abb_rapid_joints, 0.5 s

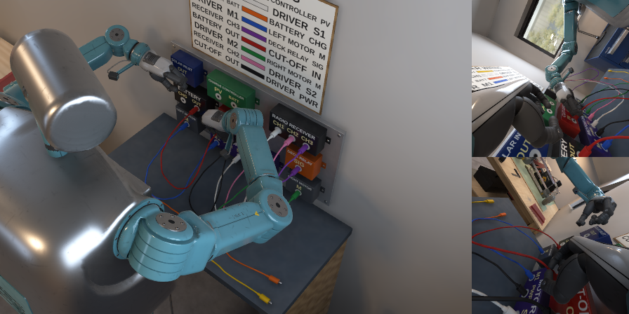R joints 58 11 -64 72 72 -49 -49, 528 69 173, 30 17 -94, 1 98 18, 0, tips 18 37 106, 19 54 108, 6 43 67. L joints 45 43 -33 80 121 -68 -87, 515 184 278, 29 -56 -77, 7 82 -57, 10, tips 17 -29 106, 18 -65 108, 6 -44 74. Torso joints 451. Base. Camera -295 -671 1308, 52 42 -74, 64 -77 0
T_ROB_R: MoveAbsJ [58.4,10.8,-63.8,72.0,72.5,-48.7,-49.3], vmax, fine, tool0;
T_ROB_R: g_MoveTo 0.0;
T_ROB_R: Set_thumb [17.7,36.5,106.1];
T_ROB_R: Set_index [18.8,54.0,108.0];
T_ROB_R: Set_middle [6.3,43.4,67.0];
T_ROB_L: MoveAbsJ [44.6,42.7,-32.6,79.6,120.7,-67.8,-87.0], vmax, fine, tool0;
T_ROB_L: g_MoveTo 10.4;
T_ROB_L: Set_thumb [17.4,-29.0,105.9];
T_ROB_L: Set_index [17.7,-65.2,107.8];
T_ROB_L: Set_middle [6.4,-43.7,74.1];
Set_torso [451.4];
Set_base [0.0,0.0,0.0];

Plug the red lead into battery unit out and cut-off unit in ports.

T_ROB_R: MoveAbsJ [59.3,9.2,-63.0,67.7,74.7,-49.1,-52.4], vmax, fine, tool0;
T_ROB_R: g_MoveTo 0.2;
T_ROB_R: Set_thumb [17.9,38.6,105.1];
T_ROB_R: Set_index [19.2,51.6,106.6];
T_ROB_R: Set_middle [6.3,43.6,67.3];
T_ROB_L: MoveAbsJ [44.8,42.5,-32.7,79.1,120.6,-68.0,-87.1], vmax, fine, tool0;
T_ROB_L: g_MoveTo 10.6;
T_ROB_L: Set_thumb [17.5,-28.9,105.9];
T_ROB_L: Set_index [17.1,-64.9,107.8];
T_ROB_L: Set_middle [6.4,-43.5,74.1];
Set_base [-0.1,0.0,0.0];
